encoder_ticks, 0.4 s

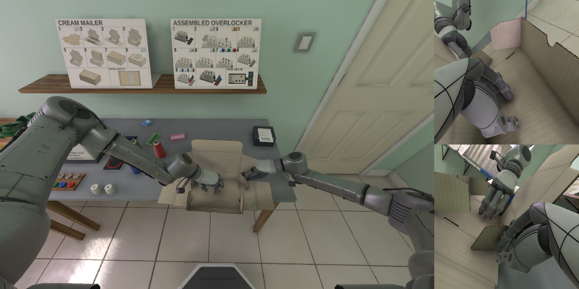R joints 33 54 -66 83 -34 41 73, 536 -147 796, 5 46 -89, 9 88 46, 5, tips 17 39 134, 25 60 135, 5 60 135, -11 63 131. L joints 78 41 -124 107 -4 -7 66, 481 27 779, 10 -1 -100, 1 100 -1, 31, tips 14 -25 134, 24 -70 134, 6 -74 135, -11 -75 131. Torso joints 748. Base. Head 0 46. Camera 134 -1 1448, 69 0 -72, 0 -100 0
2426,2660,1296,2994,1663,2511,2880,5,17,39,134,25,60,135,5,60,135,-11,63,131,2941,2520,634,3261,2006,1970,2804,31,14,-25,134,24,-70,134,6,-74,135,-11,-75,131,748,0,0,2048,2049,2570

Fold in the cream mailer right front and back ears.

2461,2610,1251,3025,1625,2435,2938,8,16,39,134,26,64,136,7,64,136,-11,64,132,2918,2519,643,3242,1998,1974,2795,25,15,-35,133,25,-70,135,6,-72,134,-12,-75,131,747,0,0,2048,2049,2570
